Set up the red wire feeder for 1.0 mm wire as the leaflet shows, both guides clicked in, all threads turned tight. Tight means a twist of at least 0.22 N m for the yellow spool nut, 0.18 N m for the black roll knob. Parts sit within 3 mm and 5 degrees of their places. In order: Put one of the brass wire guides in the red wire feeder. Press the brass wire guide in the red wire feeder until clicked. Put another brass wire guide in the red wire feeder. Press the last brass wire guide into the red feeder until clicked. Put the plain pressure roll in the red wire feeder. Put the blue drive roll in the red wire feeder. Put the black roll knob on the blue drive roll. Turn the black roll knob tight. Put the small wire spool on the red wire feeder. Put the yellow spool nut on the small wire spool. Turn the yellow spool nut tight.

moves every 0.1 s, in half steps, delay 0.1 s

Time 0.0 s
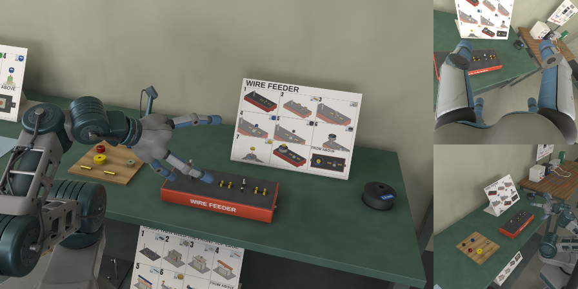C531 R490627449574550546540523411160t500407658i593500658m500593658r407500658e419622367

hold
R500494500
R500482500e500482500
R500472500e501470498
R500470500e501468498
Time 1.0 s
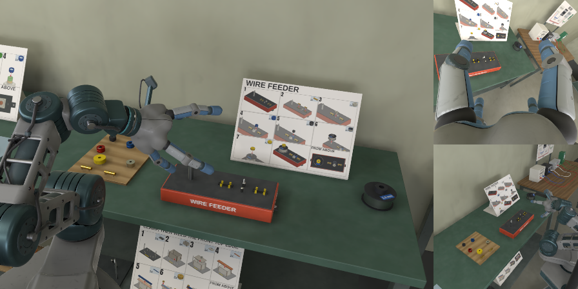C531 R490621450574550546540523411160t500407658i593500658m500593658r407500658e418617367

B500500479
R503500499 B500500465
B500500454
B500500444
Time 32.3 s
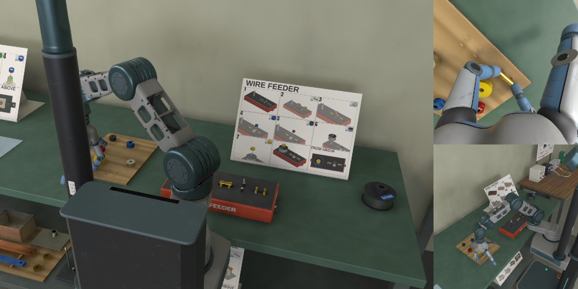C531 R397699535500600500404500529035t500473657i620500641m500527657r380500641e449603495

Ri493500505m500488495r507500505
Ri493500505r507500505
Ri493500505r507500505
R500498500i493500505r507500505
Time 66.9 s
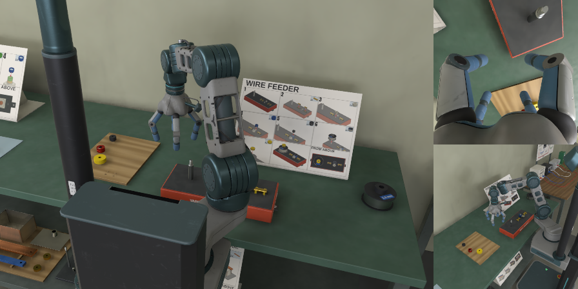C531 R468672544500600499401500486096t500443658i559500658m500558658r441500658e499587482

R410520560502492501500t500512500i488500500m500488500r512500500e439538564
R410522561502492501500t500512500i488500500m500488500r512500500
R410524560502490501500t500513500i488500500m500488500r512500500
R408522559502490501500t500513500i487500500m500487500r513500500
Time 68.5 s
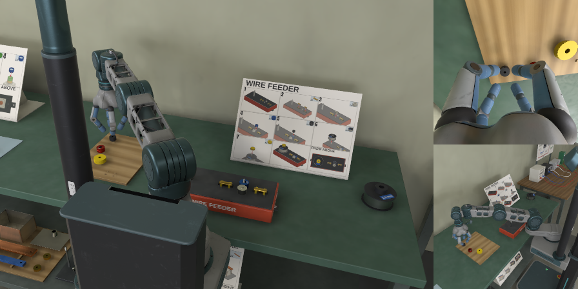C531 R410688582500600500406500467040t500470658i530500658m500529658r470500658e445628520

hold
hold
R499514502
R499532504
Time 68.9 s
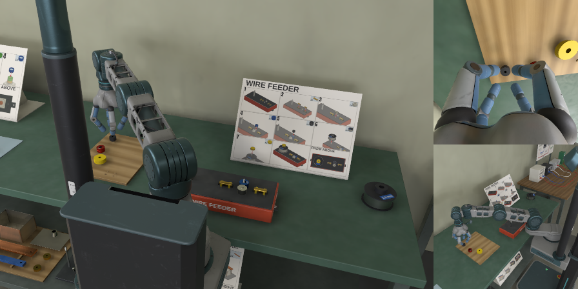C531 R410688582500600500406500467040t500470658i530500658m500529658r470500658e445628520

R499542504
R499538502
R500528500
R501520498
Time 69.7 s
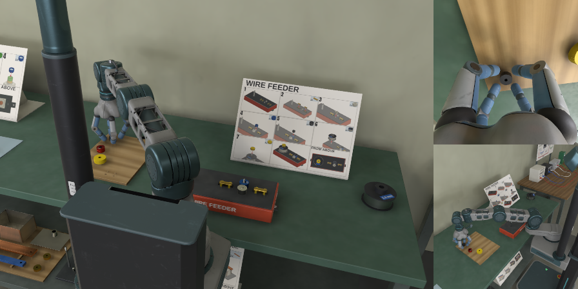C531 R409698583500600500406500467040t500470658i530500658m500529658r470500658e445631520

Rt500513500i487500500m500487500r512500500
Rr512500500
Rt500504498i495500498m500495498r505500498
Rt500506496i490500495m500489494r509500495
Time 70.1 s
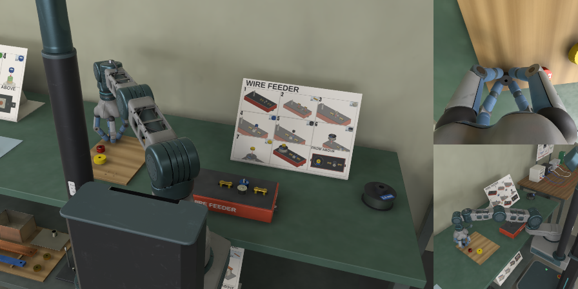C531 R409698583500600500406500467022t500480659i522500659m500521659r480500658e445631520

Rt500511494i484500491m500483490r514500492
Rt500510495i485500493m500485492r513500494
Rt500507496i488500494m500488494r509500496
Rt500507497
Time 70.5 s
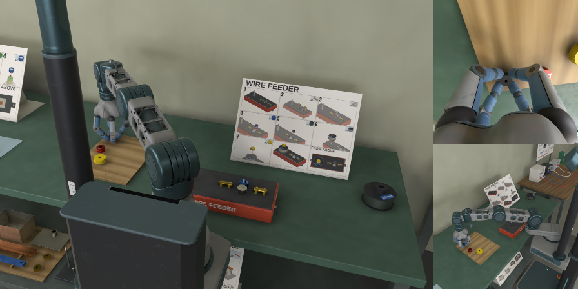C531 R409698583500600500406500467020t500481657i520500657m500520657r481500656e445632520

hold
hold
R501476498
R506450496500498500500
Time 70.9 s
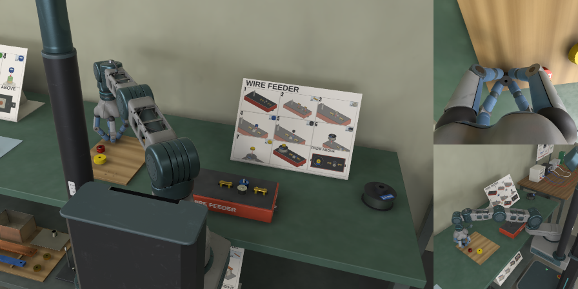C531 R409698583500600500406500467020t500480657i520500657m500520657r481500656e445632520

R529436481500494500500
R557438464500490500500
R580446449500488500500i488500494m500487494
R589456442500486500500t500509496i486500493m500485493r511500495
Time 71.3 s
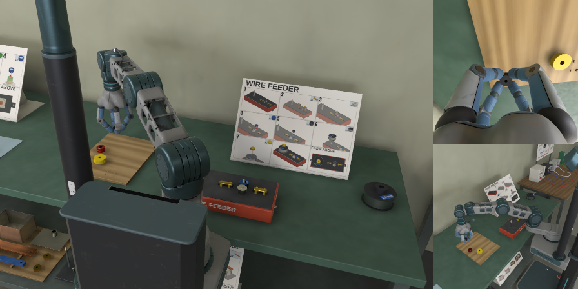C531 R419684577500600501408500461020t500480657i520500657m500520657r481500656e457615515

R590466439498486499500t500510495i484500492m500484492r513500494
R593470437498486499500t500511495m500483491r514500493
R593474437498486499500
R593478437498486499500t500510495
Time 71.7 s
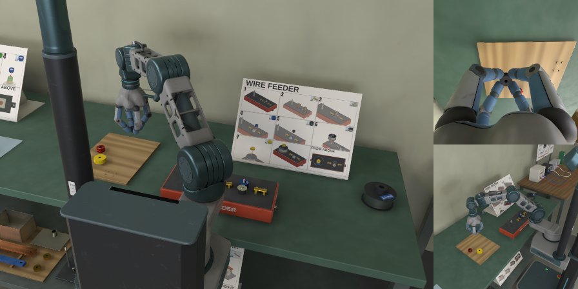C531 R438678564500600501412501452020t500481657i520500657m500520657r481500656e476600502

R595482438497488501500
R596484436497488501500
R596484436496486499500
R596486436496486499500
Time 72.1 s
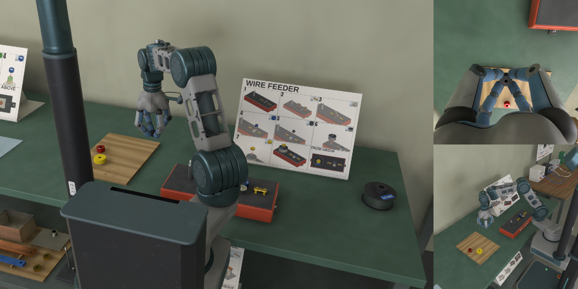C531 R458674550500600501417500444020t500481656i520500657m500520657r481500656e492590489

R595490438498486499500
R596492436498486499500
R595492438498486499500
R595492438498488499500
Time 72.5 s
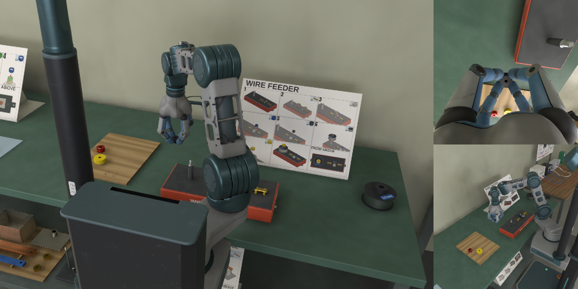C531 R478672537500600501423500436020t500481656i520500657m500520657r481500656e506584474

R595494438498488499500
R593496437498486499500i483500491m501483491
R593496437498486499500
R595498438498486499500
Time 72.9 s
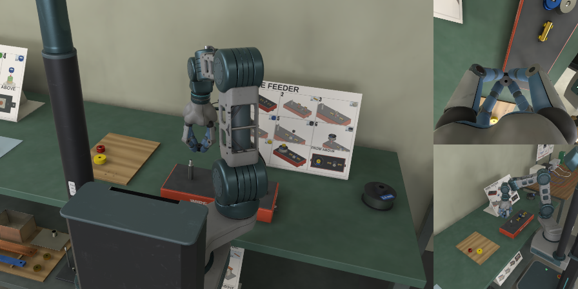C531 R498671524500600500430500429020t500481656i520500657m500520657r481500656e517581459

R596500436500488500500
R593502437500488500500
R590504439498486499500
R586506443499488497500
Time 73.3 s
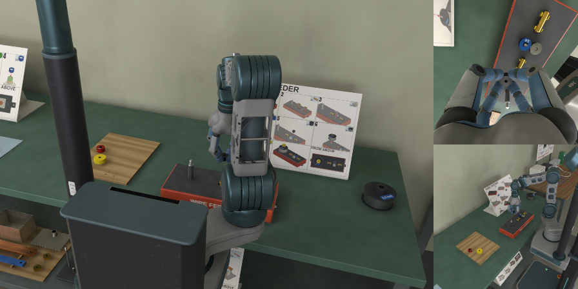C531 R518672511499600500437500422020t500481656i520500657m500520657r481500656e523580444

R569506456499490497500
R549506468
R525504484500496500500
R511502494500498500500t500506497i489500494m501488494r508500496
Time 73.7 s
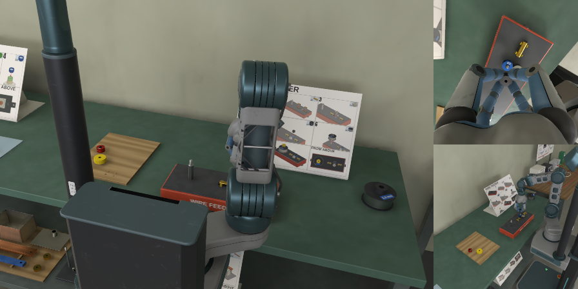C531 R529673504500600500442500419020t500481656i520500657m500520657r481500656e525580437

Rm501488494
Rm501488494
Ri489500495m501488494
hold
hold
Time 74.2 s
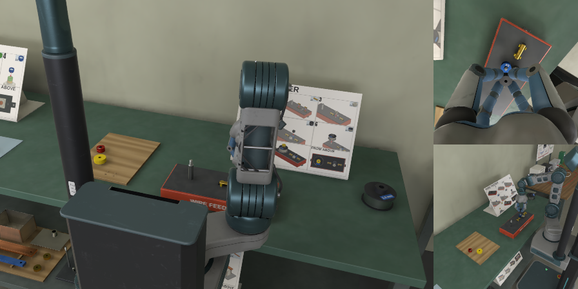C531 R529673503500600500442500419020t500480656i520500656m500520657r481500656e525580437

hold
hold
R502522501
R503540499
R503542499m501488494
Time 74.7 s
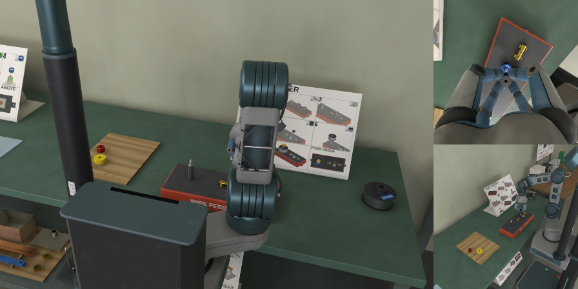C531 R529677503500600500442500419020t500480656i520500656m500520657r481500656e525580439

R500532500t500508497i487499494m501486493r510499496
R500526500t500509497i485499493m501484492r512499495
R500522500t500506498i488499495m501488494r508499497
Ri489499495m501488494r508499496
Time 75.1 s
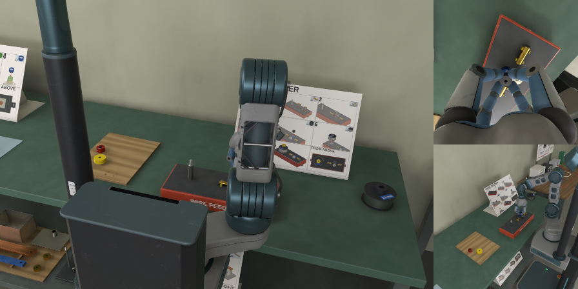C531 R529683503500600500442500419020t500481657i520500656m500520657r481500657e526580442

Rt500507496i488499494m501487493r509499495
R502502501t500508496i486499493m501485492r511499494
Rt500509495i485499492m501483491r513499493
R502502501500508500500t500510496i484499492m501482491r514499494
R502500501500546500500i484499492m501482491r514499494
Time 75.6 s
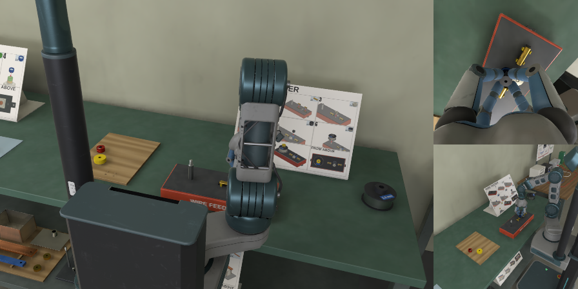C531 R529684503500600500442500419020t500481656i520500656m500520657r481500656e526580442

R502500501500586500500i484499492m501482491r514499494
R502502501500608500500i484499492m501482491r514499493
R502502501500612500500
R502502501500614500500
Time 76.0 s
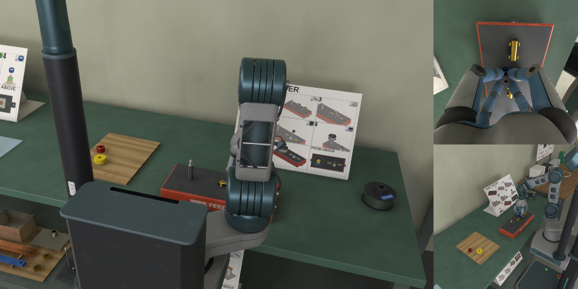C531 R529684503500600500406500467020t500481657i520500656m500520657r481500656e525580442

R502502501500614500500i484499492m501482491r513499493
R502502501500614500500i484499492m501482491r513499493e501500503
R500500500499612502500i484499492m501482491r513499493
R500500500499612502500i484499492m501482491r513499494
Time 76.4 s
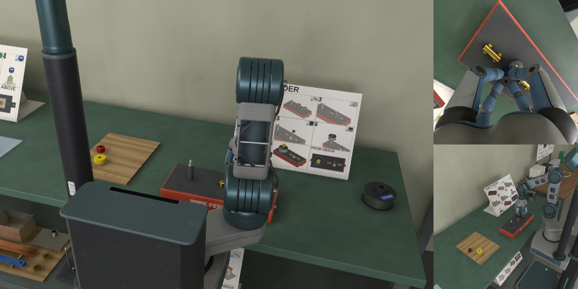C531 R529684503500600501411500546020t500481657i520500656m500520657r481500656e524580442

R500502500499612502500i484499492m501482491r513499494
R500500500500612500500t500510495i484499492m501482491r513499494
R500500500500612500500i484499492m501482491r513499493
R500502500500612500500i484499492m501482491r513499493
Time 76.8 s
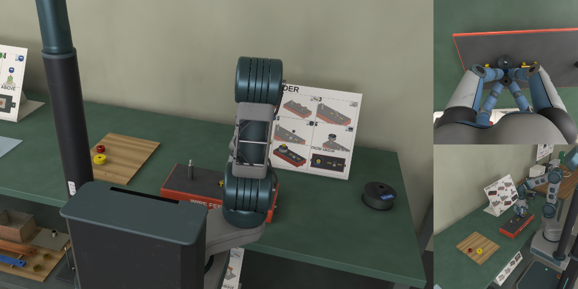C531 R529684503500600501473499596020t500481657i520500656m500520657r481500656e523580442

R502500501500612500500i484499492m501482491r513499493
R502500501499612502500i484499492m501482491r513499494
R499500502499612502500i484499492m501482491r513499494
R500500500500610500500i484499492m501482491r513499494e495500502
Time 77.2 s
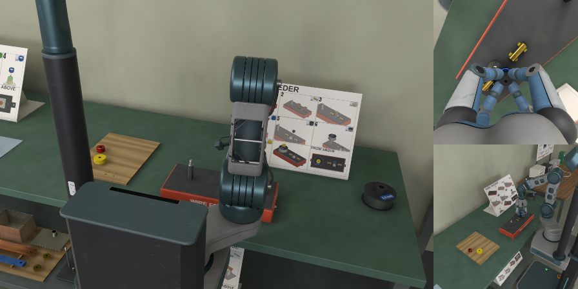C531 R529684503500600500552500585020t500481657i520500656m500519657r481500656e520580443

R500500500500610500500i484499492m501483491r513499494
R502500501500612500500i484499492m501482491r513499493e500500500
R501500503500612500500i484499492m501482491r513499494
R502500501500612500500i484499492m501482491r513499493e500500500
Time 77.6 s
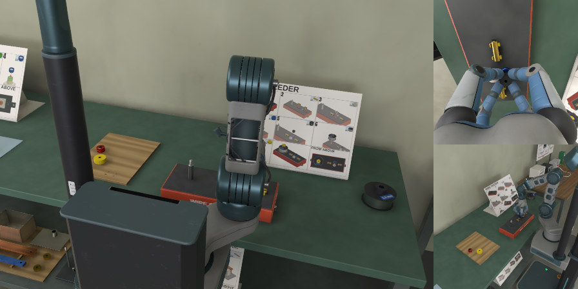C531 R529684503500600500598500521020t500481657i520500656m500519657r481500656e520580443

R502500501500612500500i484499492m501483491r513499494
R502500501500612500500i484499492m501483491r513499493e503500499
R502500501501612498500i484499492m501483491r513499494
R502500501501612498500i484499492m501482491r513499493
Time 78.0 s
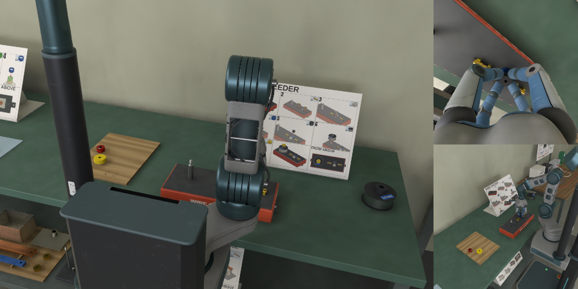C531 R529684503500600500583500444020t500481657i520500656m500519657r481500656e519580443

R502500501500608500500i484499492m501483491r513499493e489500500
R502500501500586500500i484499492m501483491r514499493
R502500501500558500500i484499492m501482491r513499494
R502500501500530500500i484499492m501483491r514499493
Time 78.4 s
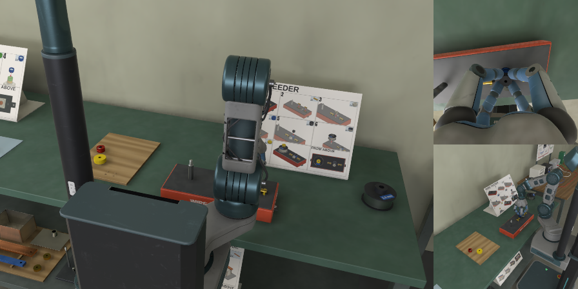C531 R529684503500600500528500404020t500481657i520500656m500519657r481500656e517580444

Ri484499492m501482491r514499493
Ri484499492m501482491r514499493
Ri484499492m501482491r514499493
Rt500508496i488499494m501487493r510499495
Rt500503499i496500498m500495498r504500498
Rt500499500i501500500m500501500r499500500
Rt500497500i503500500m500503500r497500500
Rt500496500i504500500m500503500r497500500
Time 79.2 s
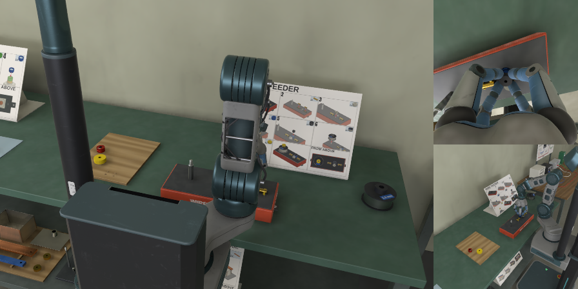C531 R529684503500600500520500402022t500479657i521500657m500521657r479500657e517580444

Ri503500500
Ri501500500
Rm500501500
R498500499500492500500m500501500
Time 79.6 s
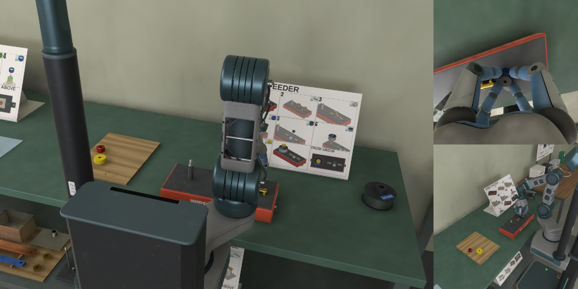C531 R530684503500600500520500402028t500476657i524500657m500523657r477500656e517580444

R498500499500456500500t500499500i501500500m500502500r499500500
R500500500500418500500i502500501r498500501
R502500501500398500500t500498501
R500500500500392500500r498500501
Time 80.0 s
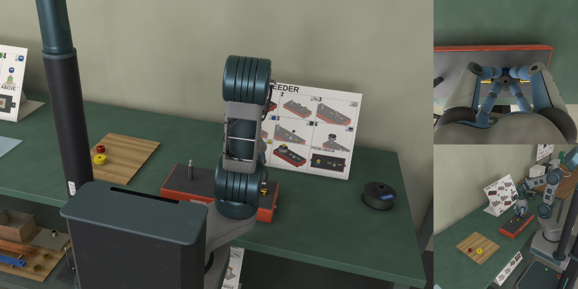C531 R529684503500600500564500423031t500475657i525500657m500525657r475500657e519580444

R500500500500392500500t500499500m500501500
R500500500502392501500i501500500
R500500500502392501500
R500500500500392500500
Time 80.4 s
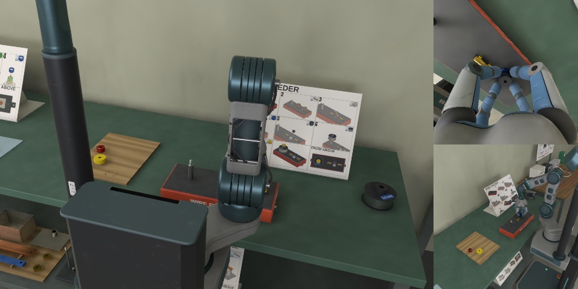C531 R529684503500600500600500492033t500474657i526500657m500526657r474500657e521580443

R500500500500392500500
R500500500500392500500
R500500500500392500500
R500500500500394500500
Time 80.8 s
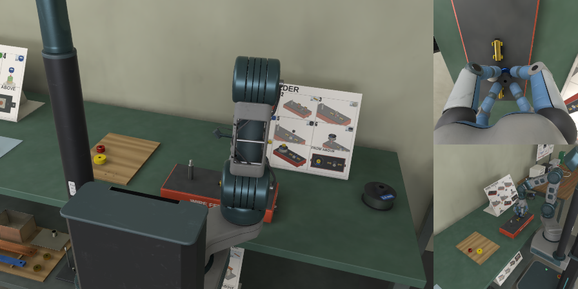C531 R529684503500600500576500565033t500474657i526500657m500526657r474500657e523580443

R500500500500394500500
R500500500500392500500
R500500500500392500500
R500500500500392500500
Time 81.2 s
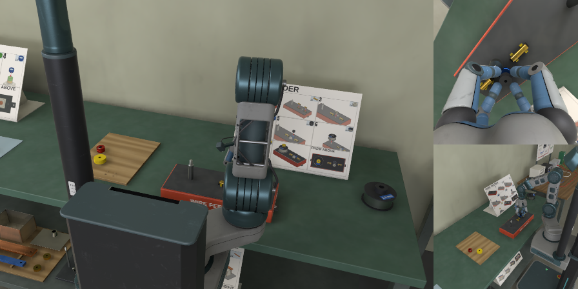C531 R529684504500600500508500600033t500474657i526500657m500526657r474500657e524580443

R500498500501392498500
R500498500501392498500
R500500500500392500500
R500502500500394500500
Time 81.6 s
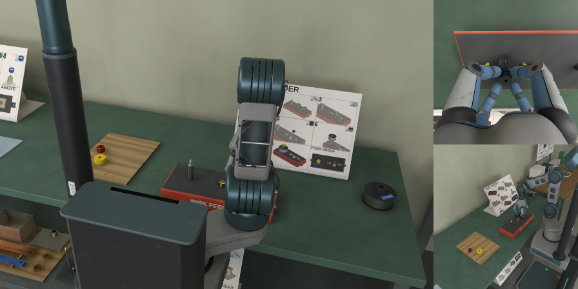C531 R529684503500600500435500576033t500474657i526500657m500526657r474500657e525580442

R500500500500394500500
R500498500500392500500
R500500500500392500500
R500500500501392498500
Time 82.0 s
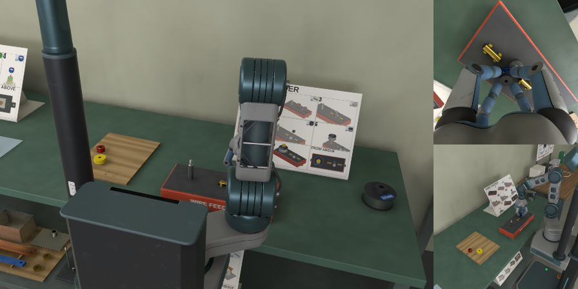C531 R529684503499600500400499507033t500474657i526500657m500526657r474500657e526580442

R500500500501392498500
R500500500500396500500
R500500500500418500500
R500500500500444500500
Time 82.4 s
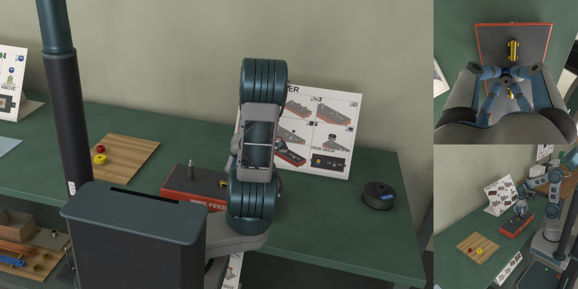C531 R529684503500600500420500440033t500474657i526500657m500526657r474500657e526580442

R500500500500470500500
R500500500
hold
Rt500505500i495500500m500495500r505500500
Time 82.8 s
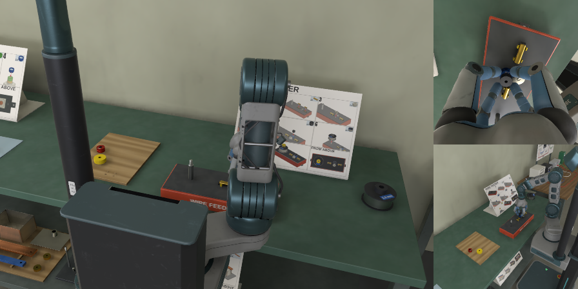C531 R529684503500600500429500430033t500474657i526500657m500526657r474500657e526580442

Rt500509500m500491500
Rt500504500m500496500r505500500
Rt500505500i495500500m500499500r505500500
Rt500499500i495500500m500501500r501500500
Rt500502499i497500499m500496499r503500499
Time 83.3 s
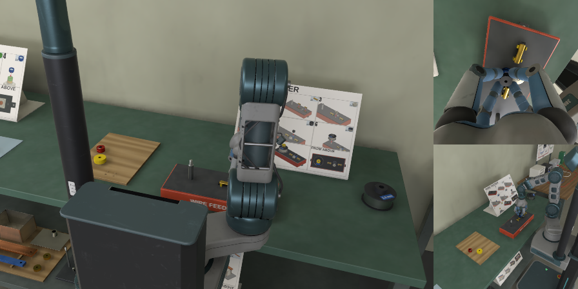C531 R529684503500600500429500430023t500480658i521500658m500522658r479500658e526580442

Rt500506497i491500495m500488495r510500495
Rt500509496i488500493m500485493r514500493
R500500500500508500500
R500500500500544500500m500487494
R500500500500586500500
R500498500500606500500t500508496i488500494m500486494r514500494e503500497
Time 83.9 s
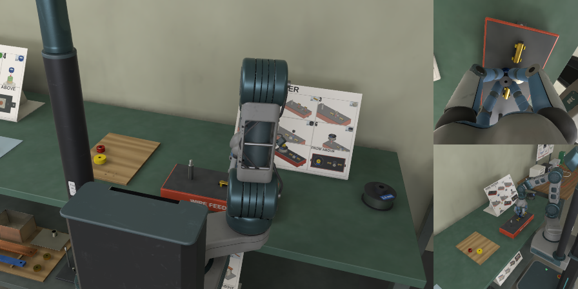C531 R529684503500600500415500447021t500481657i520500657m500521657r480500657e526580442

R500498500500610500500t500509495i486500493m500485492r515500492
R500500500500612500500t500511495i484500492m500483492r517500492
R499500502500612500500t500511495i483500492m500482491r518500491
R500498500500610500500i483500491
